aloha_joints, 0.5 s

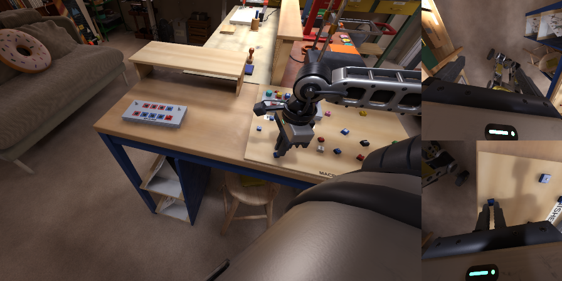R joints 111 104 -125 133 -104 82 -28, 256 -384 42, 0 0 -100, 85 -52 0, 10. L joints 152 77 -115 118 -60 115 -118, 290 340 316, 0 0 -100, 30 -96 0, 110. Torso joints 419. Base. Head -34 49. Camera 104 -44 440, 55 -37 -75, -56 -83 0
[2.660, 1.346, -2.008, 2.063, -1.050, 2.011, -2.060, 1.00, 1.932, 1.819, -2.179, 2.317, -1.812, 1.438, -0.483, 0.09, 0.419, 0.000, 0.000, 0.000, -0.600, 0.849]

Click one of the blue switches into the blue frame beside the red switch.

[2.659, 1.346, -2.009, 2.064, -1.051, 2.010, -2.060, 1.00, 1.854, 1.793, -2.155, 2.305, -1.827, 1.385, -0.467, 0.00, 0.420, 0.000, 0.000, 0.000, -0.599, 0.849]
